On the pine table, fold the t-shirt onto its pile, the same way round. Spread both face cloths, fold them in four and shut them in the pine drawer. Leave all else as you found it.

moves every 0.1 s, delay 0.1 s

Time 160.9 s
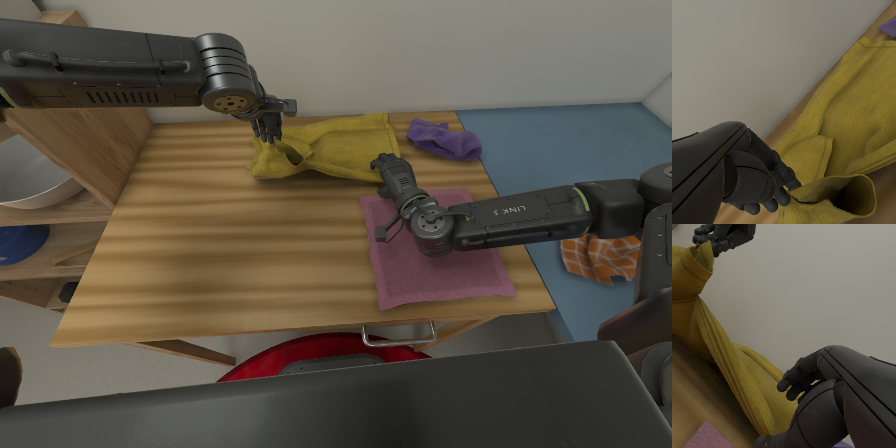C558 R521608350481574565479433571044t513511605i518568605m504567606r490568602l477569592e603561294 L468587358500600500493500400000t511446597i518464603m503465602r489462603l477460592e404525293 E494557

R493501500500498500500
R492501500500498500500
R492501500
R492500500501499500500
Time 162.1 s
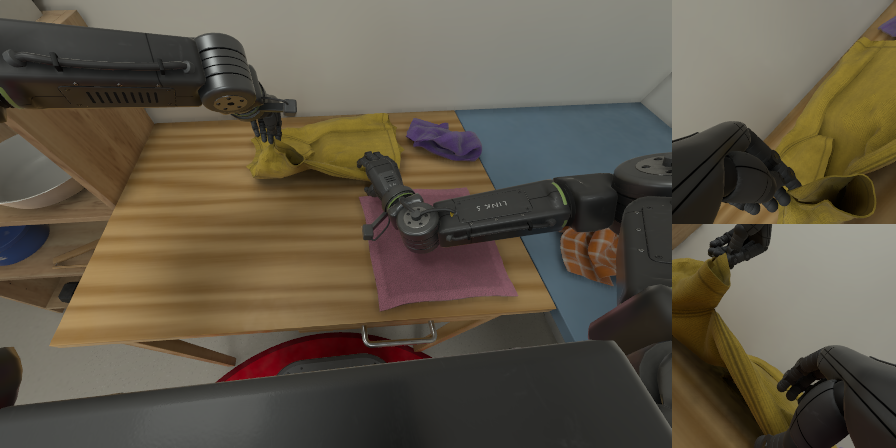C558 R515608351478573564477432570044t513511605i518568605m504567606r490568602l477569592e599563298 L468587358500600500493500400000t511446597i518464603m503465602r489462603l477460592e404525293 E494557

R493503501
R493503501e493499506
R493503501e493498506
R493503502
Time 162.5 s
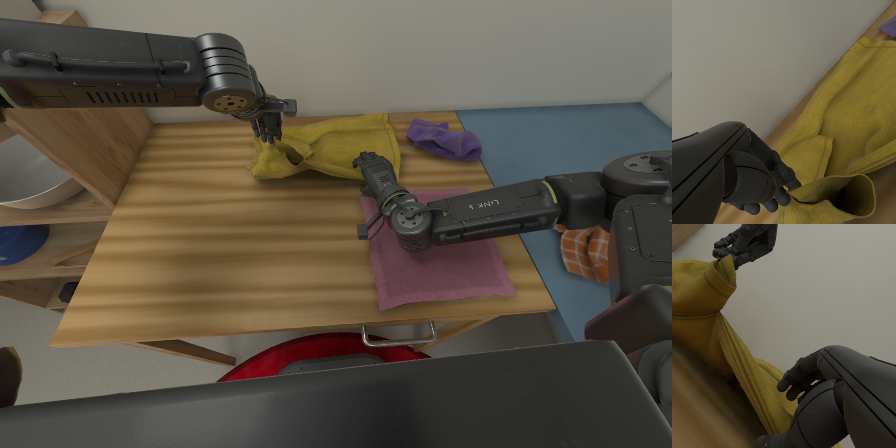C558 R512609352478573564477432570044t513511605i518568605m504567606r490568602l477569592e597564299 L468587358500600500493500400000t511446597i518464603m503465602r489462603l477460592e404525293 E494557

R494504502
R494505502
R494505502
R495504503
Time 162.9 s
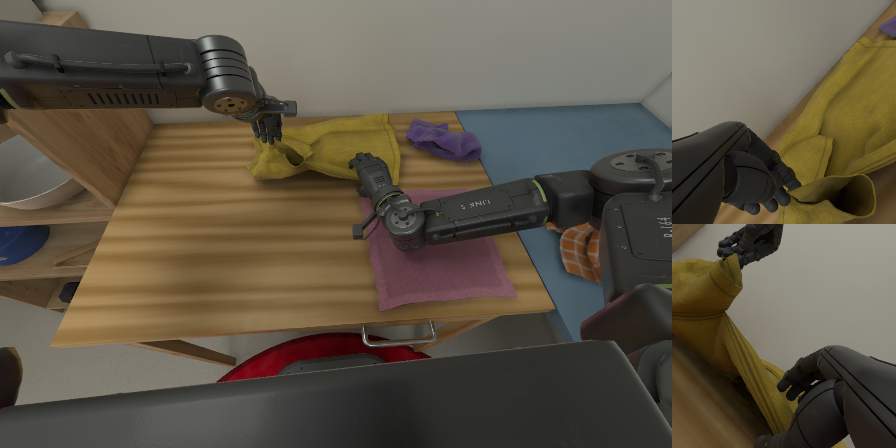C557 R513610355477573564476432569044t513511605i518568605m504567606r490568602l477569592e598564304 L470586359500600500494500400000t511446597i518464603m503465602r489462603l477460592e407524294 E494557

R495503503
R495503504
R495503504
R496502505
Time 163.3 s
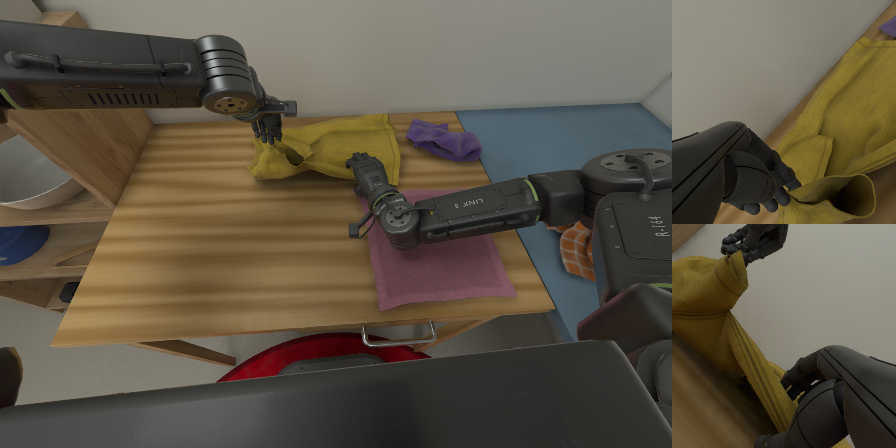C557 R511611356477573564476432569044t513511605i518568605m504567606r490568602l477569592e596565305 L470586359500600500493500400000t511446597i518464603m503465602r489462603l477460592e407524294 E494557

R497501506
R498501507
R499501507
R499501506
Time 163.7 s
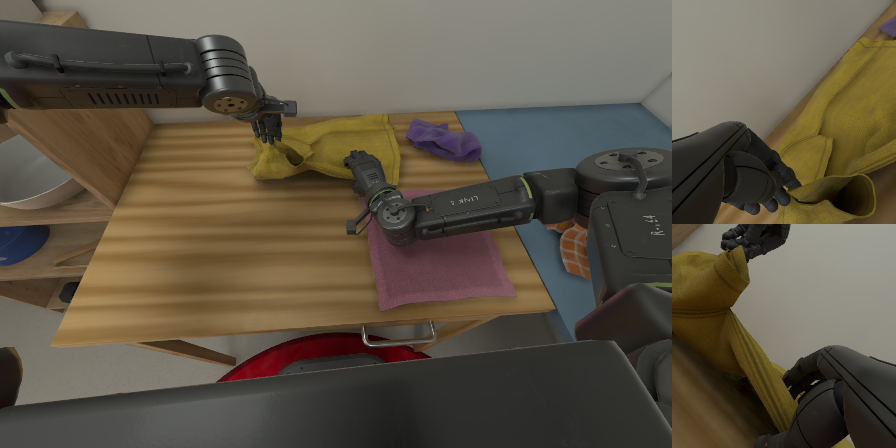C557 R510611358477573564476432569044t513511605i518568605m504567606r490568602l477569592e595565305 L470586359500600500493500400000t511446597i518464603m503465602r489462603l477460592e407524294 E494557

R499500506
R498500507
R498500507e497495504
R498500507
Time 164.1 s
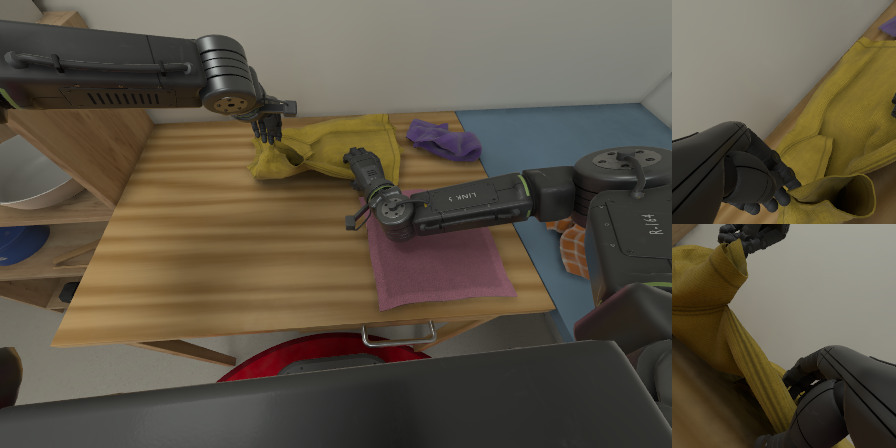C557 R510611361477573564476432569044t513511605i518568605m504567606r490568602l477569592e594565306 L470586359500600500493500400000t511446597i518464603m503465602r489462603l477460592e407524294 E494557

R499500506
R500500506
R502500505
R503499504
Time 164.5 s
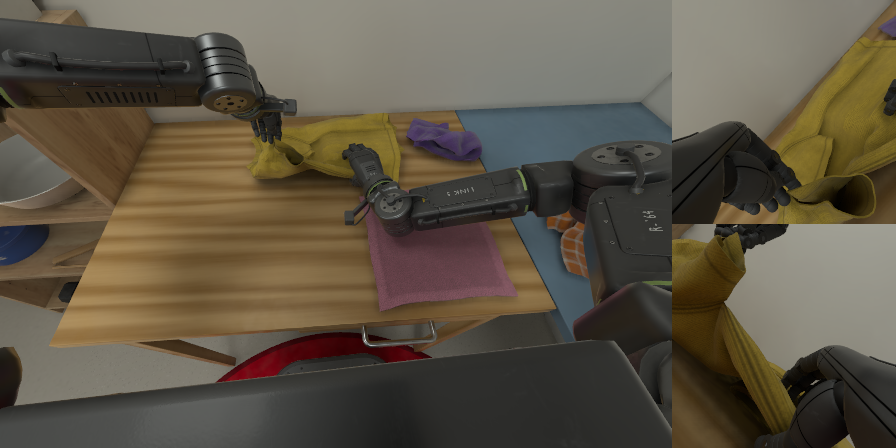C558 R507611361478573564477432570044t513511605i518568605m504567606r490568602l477569592e590564304 L468586358501600500493500400000t511446597i518464603m503465602r489462603l477460592e404524293 E494557

R505499503
R506498502
R507498502
R507498501
